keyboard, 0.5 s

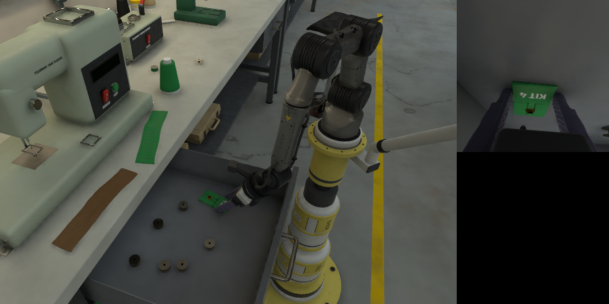R 4 757 644, -52 79 31, -51 0 -86, 49. Camera 771, 1 65 76, 100 -2 0

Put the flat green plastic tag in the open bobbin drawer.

> z15
